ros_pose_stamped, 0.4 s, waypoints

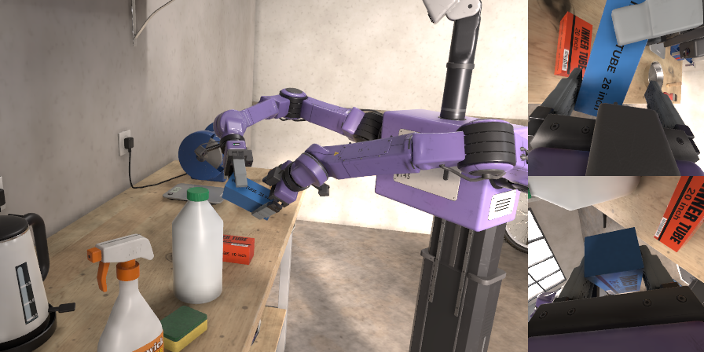R 550 -231 192, 26 71 -66, -23 -61 -75, 64. L 500 -194 176, 9 -80 -59, -61 -51 61, 94. Camera 1122 706 547, -55 -79 -28, -83 56 4
right_pose: {position: {x: 0.5504, y: -0.2313, z: 0.1917}, orientation: {x: -0.896, y: 0.163, z: -0.071, w: 0.408}}
right_gripper: {position: 0.0636}
left_pose: {position: {x: 0.4996, y: -0.1935, z: 0.1764}, orientation: {x: 0.849, y: -0.269, z: 0.185, w: 0.415}}
left_gripper: {position: 0.0938}

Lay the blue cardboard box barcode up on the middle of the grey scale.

right_pose: {position: {x: 0.5454, y: -0.2524, z: 0.1876}, orientation: {x: -0.908, y: 0.141, z: -0.058, w: 0.390}}
right_gripper: {position: 0.0590}
left_pose: {position: {x: 0.4957, y: -0.1593, z: 0.2009}, orientation: {x: 0.849, y: -0.269, z: 0.186, w: 0.416}}
left_gripper: {position: 0.0937}
